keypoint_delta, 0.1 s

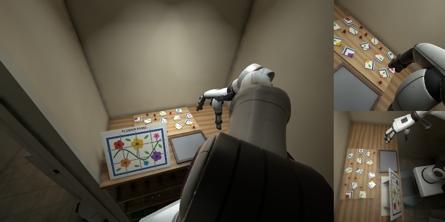R 220 434 506, 0 100 0, -39 0 92, 136, tips 21 -16 175, 34 147 178, 9 149 178, -14 57 94, -30 55 85. Base. Camera 1581, 0 62 79, 100 0 0

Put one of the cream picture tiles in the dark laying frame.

R500525500t500500500i500502499l500500500
